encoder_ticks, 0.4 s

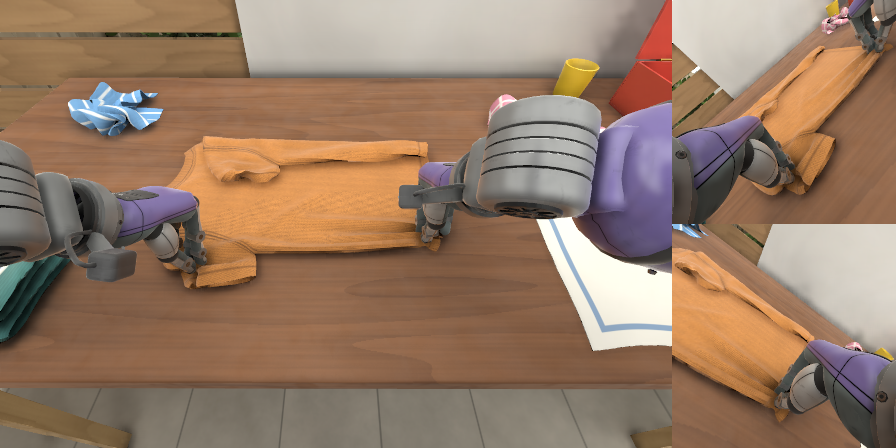R joints 112 51 -79 132 -134 88 -102, 492 -124 16, 0 0 -100, 100 0 0, 0, tips 14 38 125, 20 51 126, 3 50 126, -13 47 122. L joints 101 72 -69 142 52 -72 57, 442 184 16, 0 0 -100, -97 26 0, 0, tips 14 -39 126, 22 -50 126, 4 -51 126, -13 -47 122. Torso joints 251. Base. Head 0 49. Camera 209 0 350, 66 0 -75, 0 -100 0
3318,2628,1151,3551,525,3053,890,0,14,38,125,20,51,126,3,50,126,-13,47,122,3203,2870,1261,3661,2642,1233,2695,0,14,-39,126,22,-50,126,4,-51,126,-13,-47,122,251,0,0,2048,2047,2603

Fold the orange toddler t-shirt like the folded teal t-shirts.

3324,2628,1157,3548,542,3057,884,0,17,56,119,19,38,120,4,44,124,-13,47,122,3222,2862,1275,3653,2678,1210,2689,0,16,-59,119,20,-39,122,5,-46,123,-13,-48,122,251,0,0,2048,2047,2603
